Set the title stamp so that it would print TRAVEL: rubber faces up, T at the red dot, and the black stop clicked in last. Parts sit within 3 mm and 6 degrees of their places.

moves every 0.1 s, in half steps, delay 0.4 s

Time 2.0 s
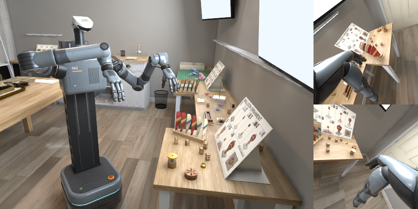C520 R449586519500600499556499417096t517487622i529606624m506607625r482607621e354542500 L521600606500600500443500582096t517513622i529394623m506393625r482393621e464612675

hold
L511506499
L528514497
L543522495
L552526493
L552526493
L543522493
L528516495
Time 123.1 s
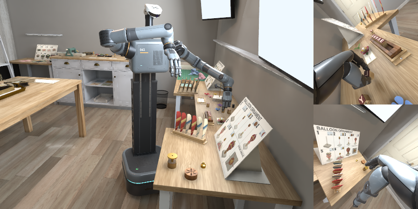C520 R526561557500600499527499404096t517487622i529606623m506607625r482607621e430517569 L631645633500600500519500598005t515470623i525441625m506456564r487458557e586571723

L478472475501468496500
L474474474501464498500
L475476477499462498500
L477480479499462498500
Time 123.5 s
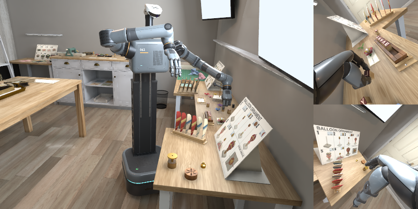C520 R526561557500600499527499404096t517487622i529606623m506607625r482607621e430517569 L630641631500600500507500600005t516470623i525441625m506455563r486457556e585570725

L480482482499462498500
L483486485499462498500
L487488488499464498500
L488492491500464500500
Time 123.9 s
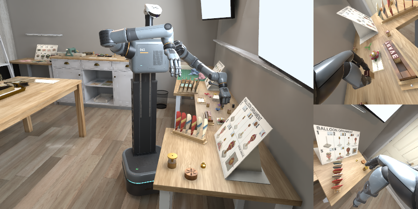C520 R526561557500600499527499404096t517487622i529606623m506607625r482607621e430517569 L624635625502600501477500597005t516470623i525441625m506455563r486457556e579573728

L489492493500462500500
L491496495498462499500
L493496496499464498500
L492498498500464500500
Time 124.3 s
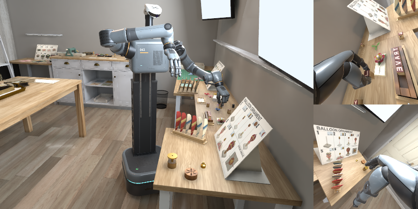C520 R526561557500600499527499404096t517487622i529606623m506607625r482607621e430517569 L621632623504600500454501589005t516470623i525441625m506455563r486457556e574581727

L492498498500464500500t505487496i499515494
L492498498498462499500
L490500499498462499500
L487500501500464500500
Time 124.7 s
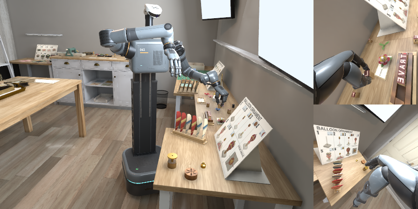C520 R526561557500600499527499404096t517487622i529606623m506607625r482607621e430517569 L619631621504600500431502573005t516470623i525441625m506455563r486457556e567590723

L483500502500464500500
L481500501500462500500
L477502502500462500500
L472502503498464501500
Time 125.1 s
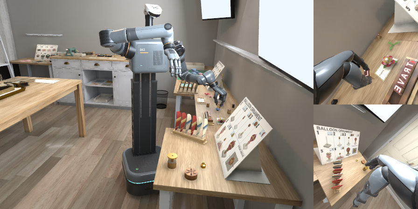C520 R526561557500600499527499404096t517487622i529606623m506607625r482607621e430517569 L617631621503600500412503548006t518471623i525441625m506455563r486457556e559598716

L464502505498464501500t502486497e471516478
L457504507498464499500e468516479
L454506508498466499500e466514480
L457508507499468502500e475510485
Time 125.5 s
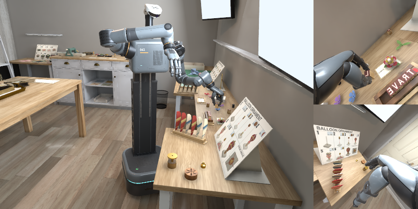C520 R526561557500600499527499404096t517487622i529606623m506607625r482607621e430517569 L613631622503600500403503524006t518471623i525441625m506455563r486457556e555603711

L464510505499474502500e490504491
L474514505500480500500e498500499
L484512504500488500500e502500501
L493506502
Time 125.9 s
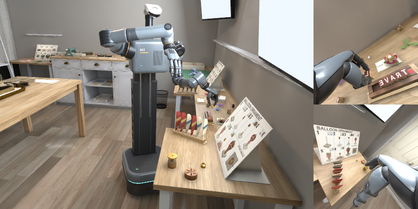C520 R526561557500600499527499404096t517487622i529606623m506607625r482607621e430517569 L603632623503600498400503495006t517471624i525441625m506455563r486457556e546606706

hold
L500500500
hold
L502502501
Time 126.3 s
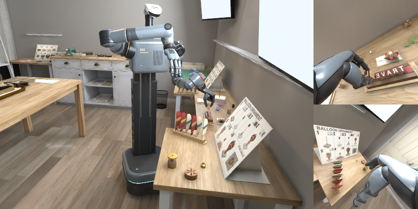C520 R526561557500600499527499404096t517487622i529606623m506607625r482607621e430517569 L599634624504600498401503485006t517471624i525441625m506455563r486457556e546606706

L505506504501498502500
L507508504503496505500
L505508504501496504500
L505508504501496504500
L505510504
L502510501499498502500
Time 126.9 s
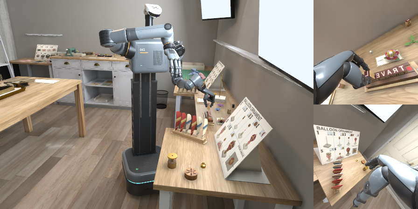C520 R526561557500600499527499404096t517487622i529606623m506607625r482607621e430517569 L600635624502600499401502485006t517471624i525441625m506455563r486457556e546607705

L500512500
L500512500
L499510502
L499510502
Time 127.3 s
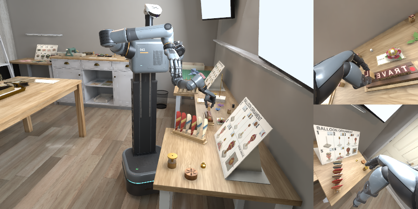C520 R526561557500600499527499404096t517487622i529606623m506607625r482607621e430517569 L601637625500600500402500482006t517471624i525441625m506455563r486457556e546607704

L500510500
L500510500
L500510500
L500512500
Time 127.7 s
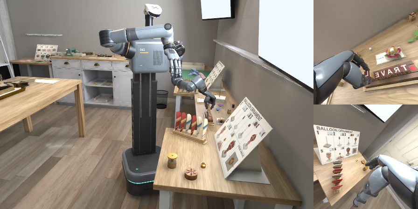C520 R526561557500600499527499404096t517487622i529606623m506607625r482607621e430517569 L601640625499600500402499482006t517471624i525441625m506455563r486457556e545607705

L500512500
L500510500
L500510500
L500512500
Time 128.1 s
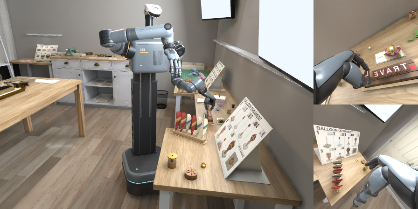C520 R526561557500600499527499404096t517487622i529606623m506607625r482607621e430517569 L601642625499600500402499482006t517471624i525441625m506455563r486457556e545607705

L500510500
L499506496
L500504494
hold
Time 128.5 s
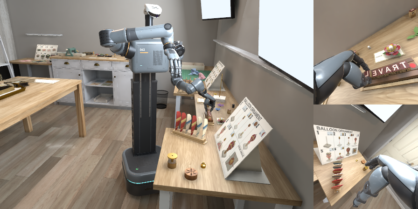C520 R526561557500600499527499404096t517487622i529606623m506607625r482607621e430517569 L601644625499600499402499482006t517471624i525441625m506455563r486457556e545607705

L501502498
Lt503485496i499513495
L500500500
hold
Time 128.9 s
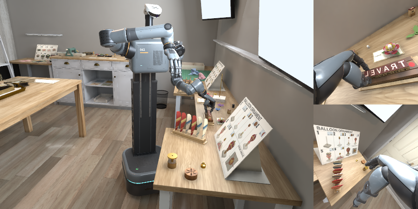C520 R526561557500600499527499404096t517487622i529606623m506607625r482607621e430517569 L601646624499600500402499482006t517471624i525441625m506455563r486457556e545607704

hold
Lt501492498i499507498
Lt500499500i500501500
Lt500501500i500499500
Lt500502500i500499500
Lt500502500i500498500
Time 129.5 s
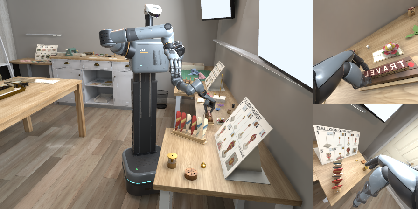C520 R526561557500600499527499404096t517487622i529606623m506607625r482607621e430517569 L601646624499600500402499482006t517471624i525441625m506455563r486457556e544607704

Lt500502500i500497500
Lt501506500i501490500m500501504r500501503
Lt501508499i502485499m500501507r500501505
Lt500505500i501485499m500502507r500501505
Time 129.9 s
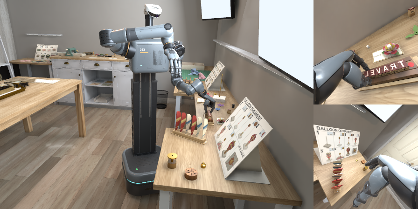C520 R526561557500600499527499404096t517487622i529606623m506607625r482607621e430517569 L601646624499600499402499482009t516474624i525440625m506455563r486457556e544607704

Lt500502500i500495500m500500506r500501506
Li500501500m500500505r500501505
Lr500501504
Li500502500
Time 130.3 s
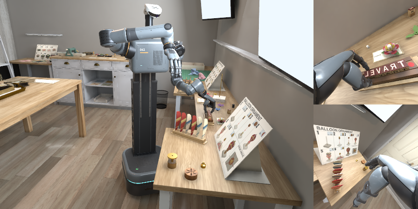C520 R526561557500600499527499404096t517487622i529606623m506607625r482607621e430517569 L601646624499600499402499482018t517479624i526431625m506456567r487458559e544607704

Lr500500501
hold
hold
L502494499502502501500
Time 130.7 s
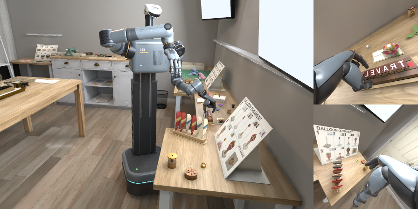C520 R526561557500600499527499404096t517487622i529606623m506607625r482607621e430517569 L601646624499600500402499482023t517481624i526426625m506457574r487460566e544607704

L509482498502506501500
L520468501502510501500e526496505
L532456503504518501500
L543452503508526502500
L552452506510530501500
L558456508510532501500
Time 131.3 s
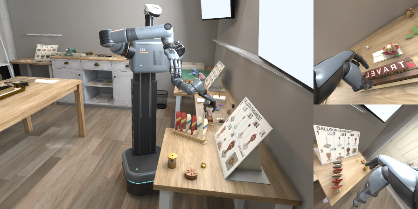C520 R526561557500600499527499404096t517487622i529606623m506607625r482607621e430517569 L602644624499600501401499485022t517481624i526427625m506457575r487460566e547607705

L559460510510534503500
L557464511510536501500
L556466515510536501500e548470523
L557468518508536500500
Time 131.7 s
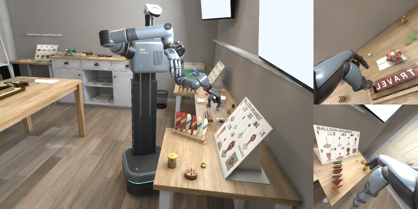C520 R526561557500600499527499404096t517487622i529606623m506607625r482607621e430517569 L612634625499600507400499504022t517481624i526427625m506457575r487460566e557604706

L557470520508536500500
L555474525509536498500
L554478531507536498500
L552484539505534497500
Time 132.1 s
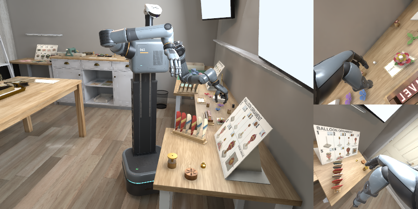C520 R526561557500600499527499404096t517487622i529606623m506607625r482607621e430517569 L623627628500599514404496527022t517481624i526427625m506457575r487460566e565600709

L549492549505536497500
L547500556505536497500
L545508562503536497500
L545518564501536496500
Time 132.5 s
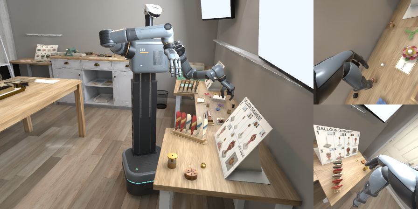C520 R526561557500600499527499404096t517487622i529606623m506607625r482607621e430517569 L635621633505598520415494552022t517481624i526427625m506457575r487460566e571593715

L542528567502536494500
L541534569502536492500
L541538569503536490500
L541542569501536490500
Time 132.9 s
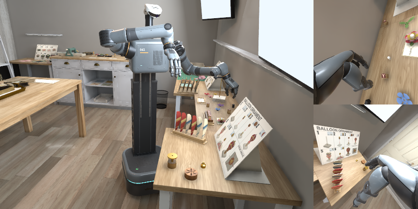C520 R526561557500600499527499404096t517487622i529606623m506607625r482607621e430517569 L647622646513597521434493575022t517481624i526427625m506457575r487460566e570584726

L539546569501534490500
L538546566501534490500
L534542559500532492500
L528536549500526494500
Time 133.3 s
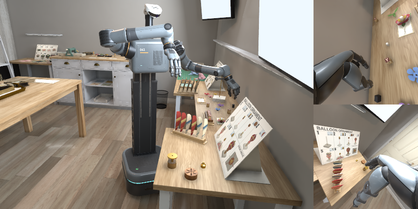C520 R526561557500600499527499404096t517487622i529606623m506607625r482607621e430517569 L656629661524596517457495590022t517481624i526427625m506457575r487460566e568576734

L520530534502518494500
L513520522501512496500
hold
L499500502500502500500
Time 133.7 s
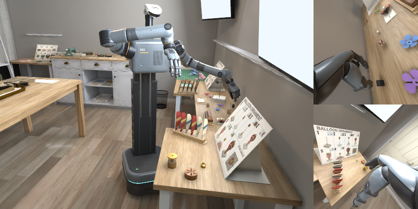C520 R526561557500600499527499404096t517487622i529606623m506607625r482607621e430517569 L665639674533594510479497598022t517481624i526427625m506457575r487460566e571571735

hold
L500500500
L500506500
L497518497500502500500
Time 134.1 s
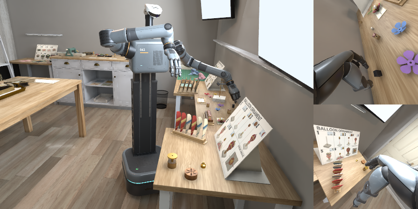C520 R526561557500600499527499404096t517487622i529606623m506607625r482607621e430517569 L667642678536593508486497599022t517481624i526427625m506457575r487460566e571571735

L494528498500504500500
L496534499500504500500
L496534499
L498528499
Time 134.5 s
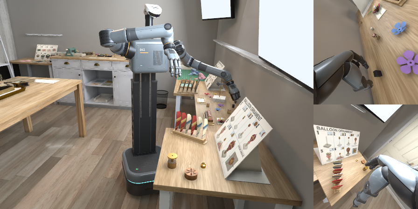C520 R526561557500600499527499404096t517487622i529606623m506607625r482607621e430517569 L667643678536593508487497599022t517481624i526427625m506457575r487460566e571572734

L498518499
L498508499
hold
L500500500
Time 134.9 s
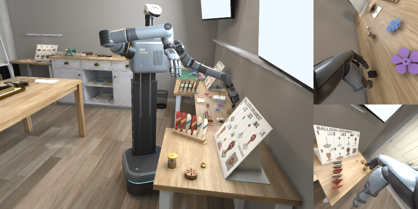C520 R526561557500600499527499404096t517487622i529606623m506607625r482607621e430517569 L666650678536593507489497599022t517481624i526427625m506457575r487460566e572575732

hold
Lt500494499i499504500
hold
Lt500495500i500504500
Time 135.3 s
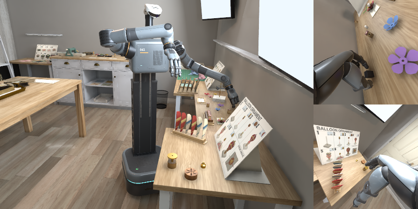C520 R526561557500600499527499404096t517487622i529606623m506607625r482607621e430517569 L666652678536593507489497599022t517481624i526427625m506457575r487460566e572576732

Lt500497500i499504500
Lt500497500i500504500
Lt500496500i500504500
Li500504500
Lt500497500i500504500
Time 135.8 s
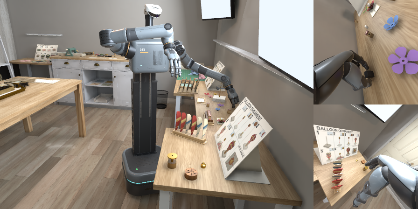C520 R526561557500600499527499404096t517487622i529606623m506607625r482607621e430517569 L666652678536593507489497599014t517475623i526431625m506457575r487460566e572576732

Lt500496500i500504500
Lt500496500
Lt501497499i500504499
Lt501493498i499509497m500500497r500500497
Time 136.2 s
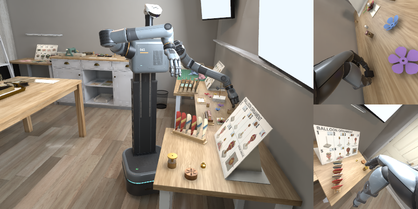C520 R526561557500600499527499404096t517487622i529606623m506607625r482607621e430517569 L666652678536593507489497599008t517471623i525436625m506457575r487460566e572576732

Lt502488496i499513495
Lm500500497r500500497
L500498500t502488497i499512496m500500497r500500497
L500494500m500500497r500500497
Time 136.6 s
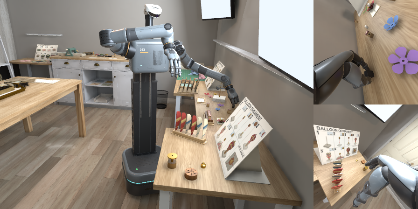C520 R526561557500600499527499404096t517487622i529606623m506607625r482607621e430517569 L666652678536593507489497599006t517470623i525438625m506457574r487460566e572576732

L500486500m500500497r500500497
L500480500m500500497r500500497
L500480500
L500480500i499513496m500500497r500499498
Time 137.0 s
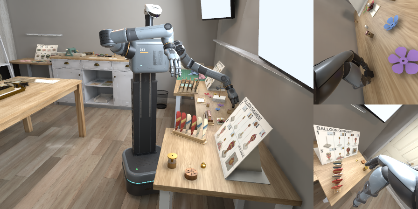C520 R526561557500600499527499404096t517487622i529606623m506607625r482607621e430517569 L666651678536593507489497599004t516469623i525439625m506456570r487460562e572575732

L500484500
hold
Lm500499498r500499499
hold
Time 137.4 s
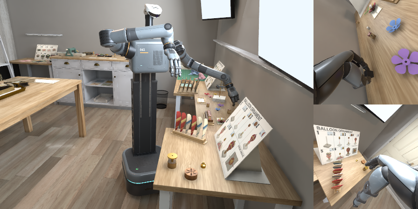C520 R526561557500600499527499404096t517487622i529606623m506607625r482607621e430517569 L666647678536593507489497599004t516469623i525439625m506456566r487459559e571574733

hold
L491480487500492500500
L481462472500484500500
L471452453500476500500
L465450437500470500500
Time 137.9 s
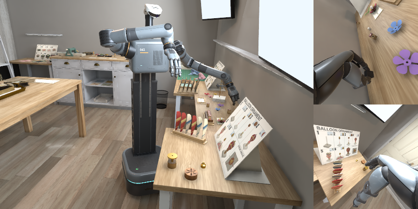C520 R526561557500600499527499404096t517487622i529606623m506607625r482607621e430517569 L666646678536593507489497599005t516469623i525439625m506455564r487458557e571573733

L465448424498466499500
L463452422498464499500
L464458428498462499500
L464464434498462499500
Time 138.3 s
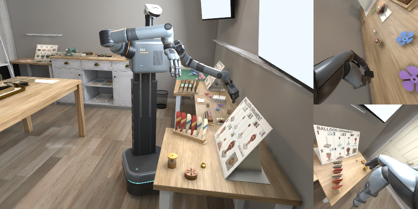C520 R526561557500600499527499404096t517487622i529606623m506607625r482607621e430517569 L662638670534593512475497597005t516469623i525439625m506455564r487458557e569572736

L466472443499464498500
L464480451501464498500
L461492460501464498500
L459500466499464498500t504488497r500499499
